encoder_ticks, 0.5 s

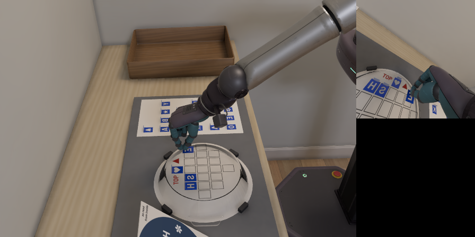R joints -55 63 -40 79 18 15 33, 654 274 105, 7 -1 -100, 99 -12 7, 0, tips 15 41 125, 16 53 126, 6 44 65, -10 42 57, -22 41 52. Torso joints 755. Base. Camera 636 947 750, 3 -77 -63, -100 0 -4
1428,2764,1595,2948,2258,2220,2427,0,15,41,125,16,53,126,6,44,65,-10,42,57,-22,41,52,755,0,0,2048

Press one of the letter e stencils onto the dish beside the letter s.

1382,2831,1562,2880,2271,2260,2494,0,16,49,122,17,45,123,6,45,65,-10,42,57,-22,41,52,755,0,0,2048
